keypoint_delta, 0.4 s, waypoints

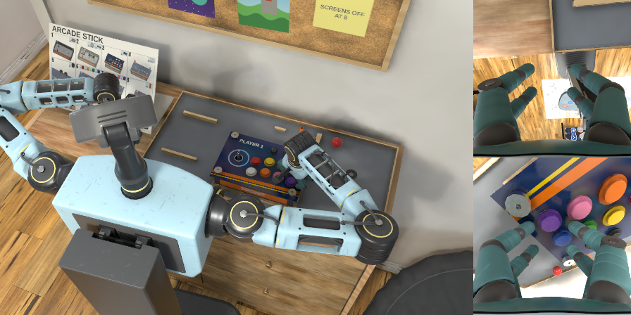R 163 1132 766, 5 96 26, -65 -17 74, 42, tips 18 -30 131, 19 29 131, -19 28 131, -19 -28 131. L -356 1067 849, 0 100 0, 90 0 -43, 44, tips 18 30 131, 19 -30 132, -19 -30 131, -19 30 131. Base. Camera 1227, -1 81 59, 100 1 0

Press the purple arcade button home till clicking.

R495495503501496498525504484t500506499i500489498m500489498r500511498 L501500500505500498496500502t500500500i500500500m500500500r500500500
